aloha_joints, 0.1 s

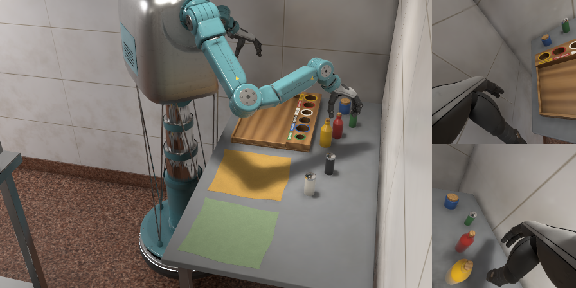R joints 5 47 5 100 36 -69 20, 454 -472 154, 0 0 -100, 97 -26 0, 65, tips 15 7 124, 21 87 126, 4 87 125. L joints 10 10 -42 129 -13 -101 39, 360 80 167, 1 0 -100, -100 0 -1, 96, tips 15 12 123, 21 -106 124, 4 -106 125. Torso joints 456. Base. Camera -594 -1765 1147, 33 76 -57, 91 -42 -3
[0.183, 0.175, -0.724, 2.259, -0.218, -1.755, 0.674, 1.00, 0.015, 0.012, 0.123, 0.021, -0.106, 0.124, 0.004, -0.106, 0.125, 0.093, 0.813, 0.082, 1.752, 0.620, -1.198, 0.353, 0.68, 0.015, 0.007, 0.124, 0.021, 0.087, 0.126, 0.004, 0.087, 0.125, 0.456, 0.000, 0.000, 0.000]

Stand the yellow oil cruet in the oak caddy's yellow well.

[0.182, 0.176, -0.724, 2.259, -0.218, -1.755, 0.674, 1.00, 0.015, 0.012, 0.123, 0.021, -0.106, 0.124, 0.004, -0.106, 0.125, 0.081, 0.803, 0.082, 1.772, 0.597, -1.206, 0.379, 0.67, 0.015, 0.007, 0.124, 0.021, 0.087, 0.126, 0.004, 0.087, 0.125, 0.456, 0.000, 0.000, 0.000]
